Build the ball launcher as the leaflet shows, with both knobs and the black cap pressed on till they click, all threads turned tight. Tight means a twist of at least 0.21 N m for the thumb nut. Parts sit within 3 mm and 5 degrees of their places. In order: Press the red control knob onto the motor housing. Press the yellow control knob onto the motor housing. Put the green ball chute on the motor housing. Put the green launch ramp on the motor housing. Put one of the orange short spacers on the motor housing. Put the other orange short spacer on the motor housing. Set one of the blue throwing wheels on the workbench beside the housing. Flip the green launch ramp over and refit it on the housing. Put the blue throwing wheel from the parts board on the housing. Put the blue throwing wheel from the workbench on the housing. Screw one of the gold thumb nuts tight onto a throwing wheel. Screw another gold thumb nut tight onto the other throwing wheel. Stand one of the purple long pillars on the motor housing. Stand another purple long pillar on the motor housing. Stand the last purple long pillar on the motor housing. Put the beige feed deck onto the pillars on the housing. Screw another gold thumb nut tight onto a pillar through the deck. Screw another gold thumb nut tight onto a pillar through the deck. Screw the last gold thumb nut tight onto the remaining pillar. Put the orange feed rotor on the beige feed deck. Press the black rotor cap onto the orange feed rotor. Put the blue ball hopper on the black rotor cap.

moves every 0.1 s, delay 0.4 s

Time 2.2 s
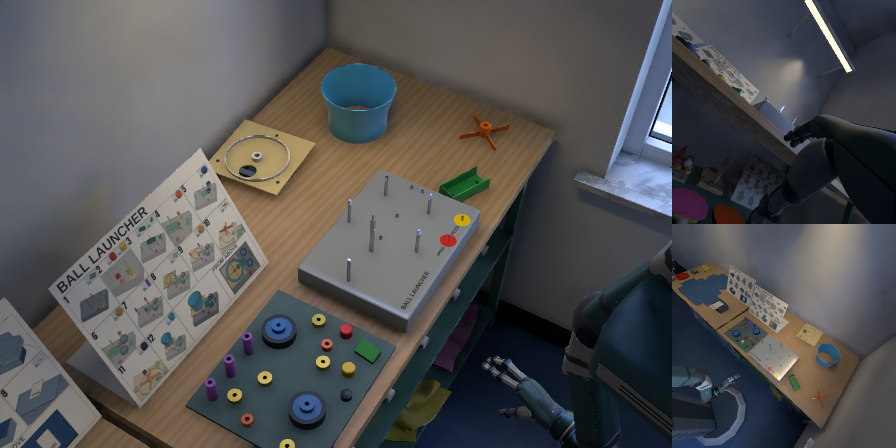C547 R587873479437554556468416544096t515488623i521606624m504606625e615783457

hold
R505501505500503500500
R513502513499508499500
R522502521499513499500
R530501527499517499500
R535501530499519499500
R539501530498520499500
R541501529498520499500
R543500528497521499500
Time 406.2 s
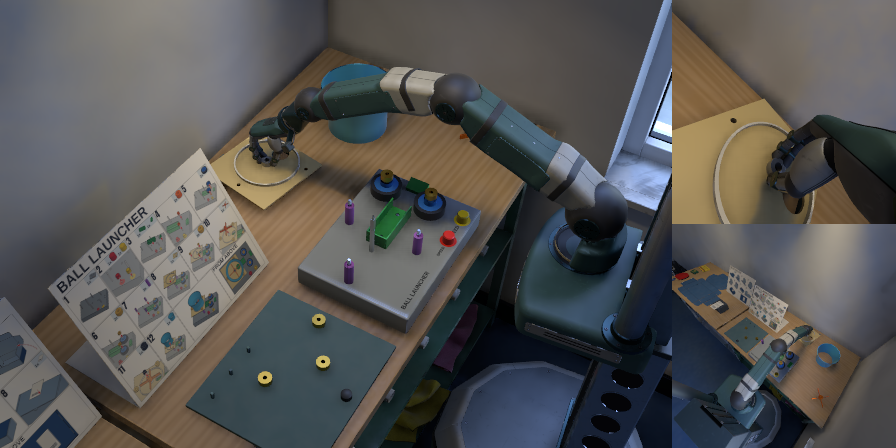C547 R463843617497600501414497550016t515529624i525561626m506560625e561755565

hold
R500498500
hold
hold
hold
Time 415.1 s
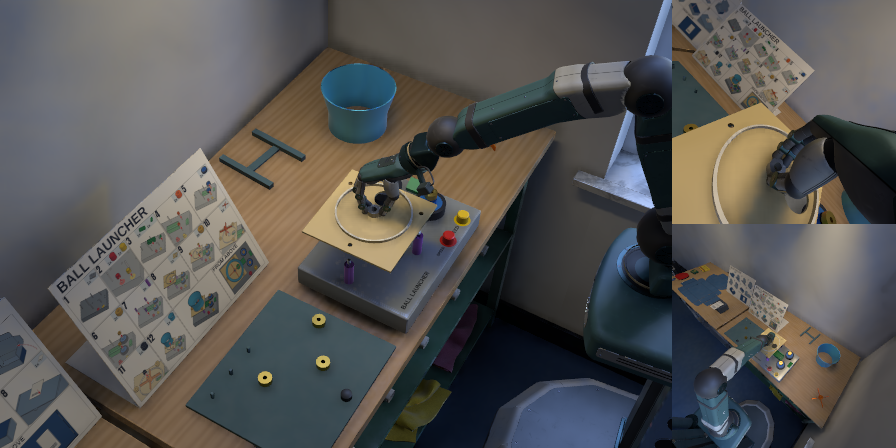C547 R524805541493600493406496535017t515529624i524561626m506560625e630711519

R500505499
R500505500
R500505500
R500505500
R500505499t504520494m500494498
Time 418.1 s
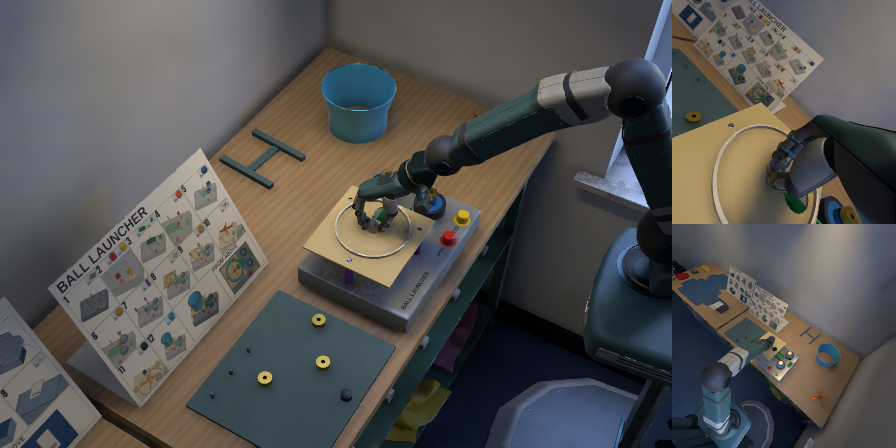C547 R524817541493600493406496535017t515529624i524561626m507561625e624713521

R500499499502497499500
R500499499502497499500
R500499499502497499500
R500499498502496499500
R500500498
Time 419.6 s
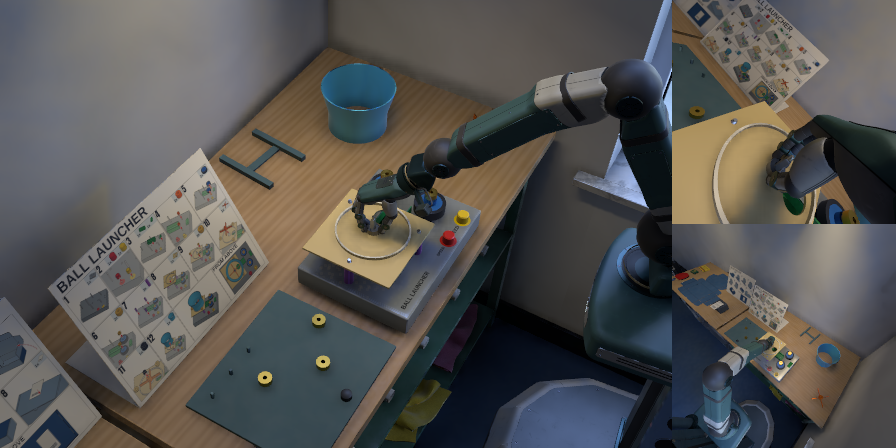C547 R524819541494600496405496532017t516529624i524562626m507560625e623714521

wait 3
R500499499499500500500
R499499500
R499499500500500500500
hold
hold
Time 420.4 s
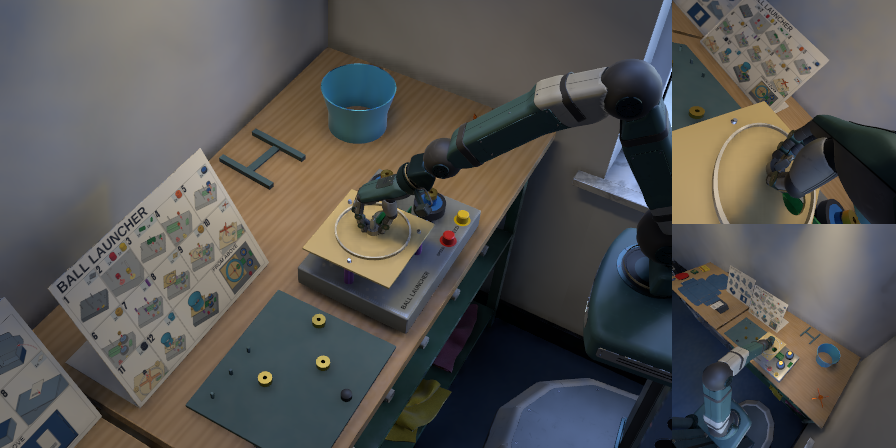C547 R524819541494600496405496531017t516529624i524562626m507561625e623714521

R500500500
R500501500
R500502500
R500502500
R500503500
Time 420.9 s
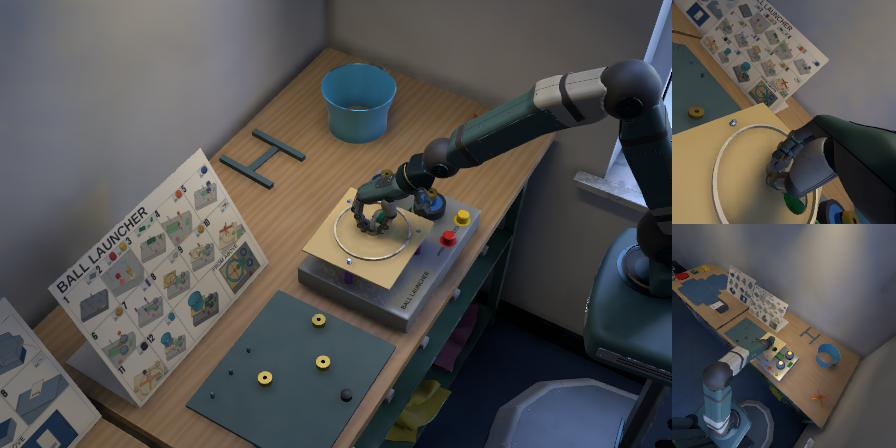C547 R523819541494600496405496532017t516529624i524562626m507560625e623714521

R500504500
R500505499
hold
R500500500
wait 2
R500500500
hold
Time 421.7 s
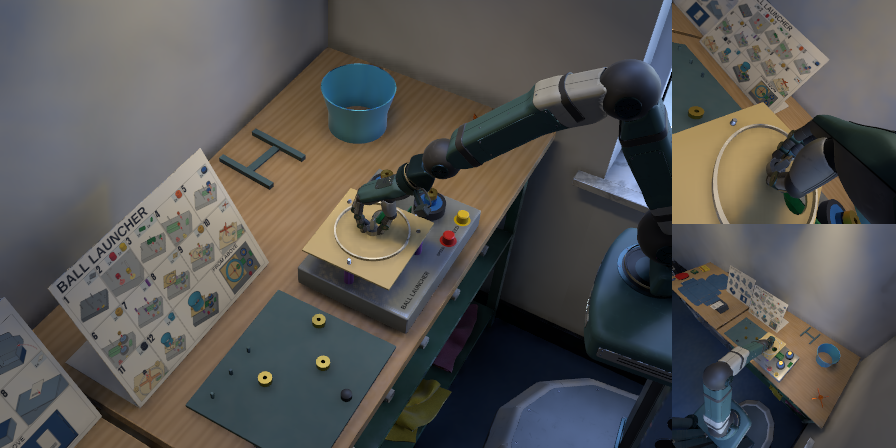C547 R523819541494600496405496532017t516529624i524562626m507560625e623714521

hold
Rt501520493i498486495
hold
R499499500
hold
R499500500
R499501500
R500502500
R500504500
R500505500
hold
R499500500
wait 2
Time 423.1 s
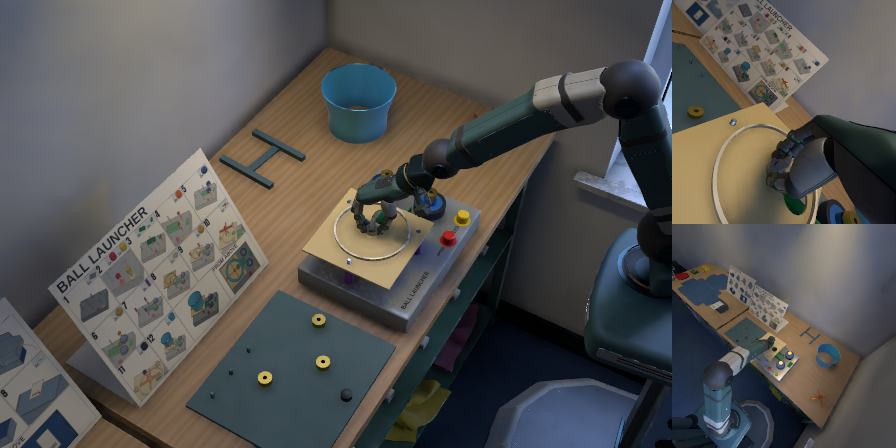C547 R523819542494600496405496532016t516529624i525561626m507560625e623714521

R500500500
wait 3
R499499500499501501500
hold
R499499500500500501500
R499500500
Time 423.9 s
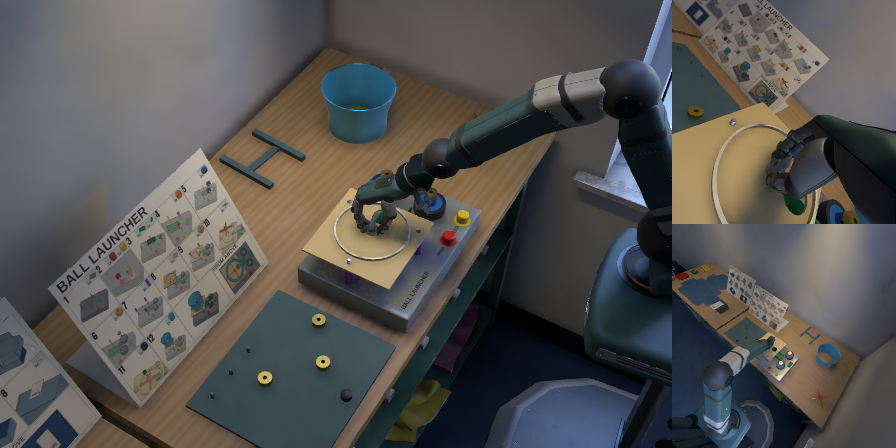C547 R523819542494600496405496532016t516529624i525561626m507560625e623714521

R499501500
R499502500
R499504500
R499505500
R499500500
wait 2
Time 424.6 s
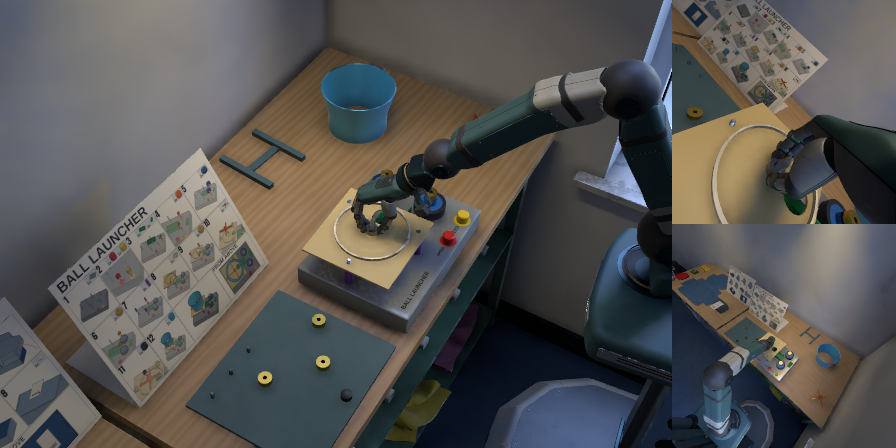C547 R523819542493600495406495532016t516529624i525561626m507560625e623714521

hold
hold
hold
hold
R499500499t502521494m499495498
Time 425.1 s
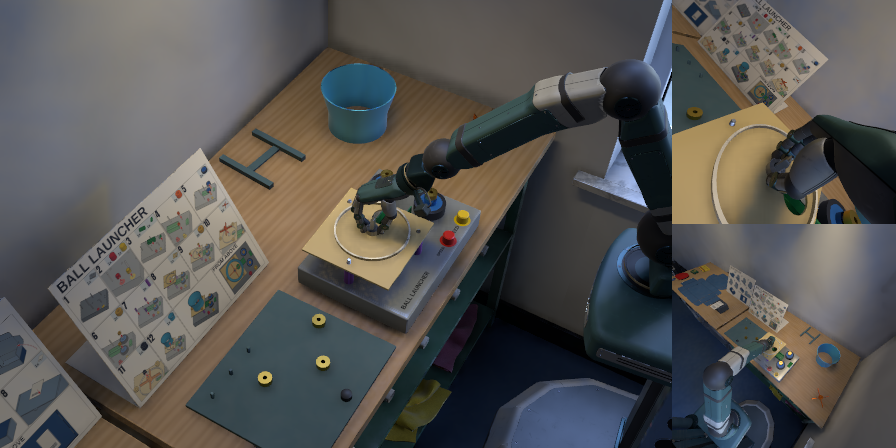C547 R523819542494600495405495532016t515529624i525561626m506560625e623714521

hold
R499499499
hold
R499501499
R500502500
R500503500
R499504500
R499505500
R499500500
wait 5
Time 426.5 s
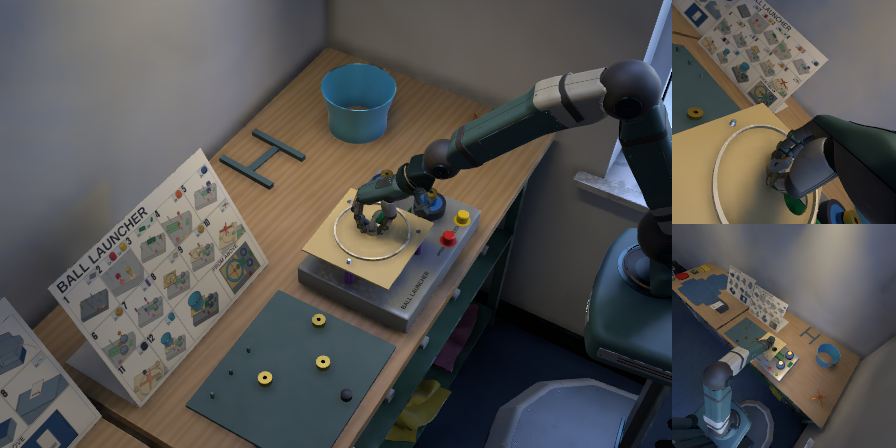C547 R523819541494600495405496532016t515529624i525561626m506560625e623714521

hold
R500500499
R500500499501499501500
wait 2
Rt503520493i496486495
R500501500
R500503500
R500504500
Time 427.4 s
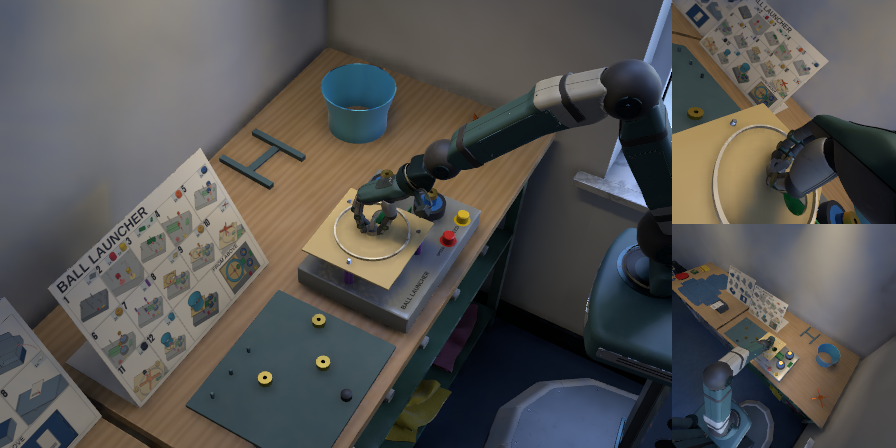C547 R523819541493600496405495531016t515529624i525561626m506560625e623714521

R500505500
R500506500
R500500500
hold
R499499500
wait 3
